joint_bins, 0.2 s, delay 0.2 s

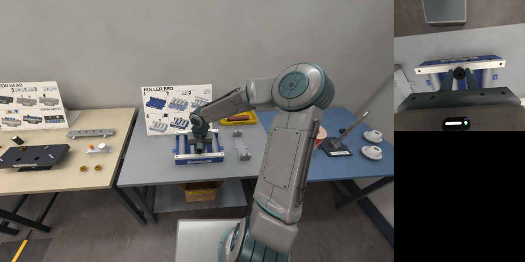R joints 26 38 55 118 -44 47 -127, 476 133 106, 1 0 -100, -6 100 0, 29. Torso joints 532. Base. Camera 5 149 726, 70 0 -71, -1 -100 0

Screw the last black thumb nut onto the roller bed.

126 130 126 128 126 126 130 43 128 128 128 128
